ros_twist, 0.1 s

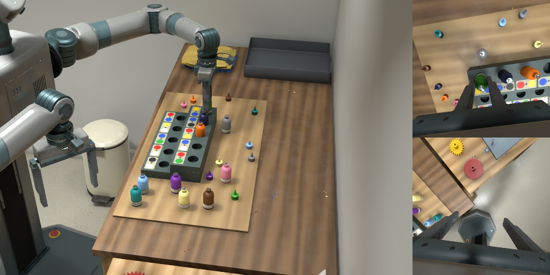R 440 -265 248, 0 0 -100, -54 -84 0, 128. L 512 474 114, 0 0 -100, 24 -97 0, 33. Base. Camera 1209 -1159 1211, -32 75 -57, 92 40 0

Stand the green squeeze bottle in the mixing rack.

right_twist: {linear: {x: 0.000, y: 0.000, z: 0.000}, angular: {x: 0.00, y: 0.00, z: 0.00}}
right_gripper: {position: 0.128}
left_twist: {linear: {x: 0.001, y: 0.002, z: -0.044}, angular: {x: 0.00, y: 0.00, z: 0.00}}
left_gripper: {position: 0.031}
cmd_vel: {linear: {x: 0.000, y: 0.000}, angular: {z: 0.00}}
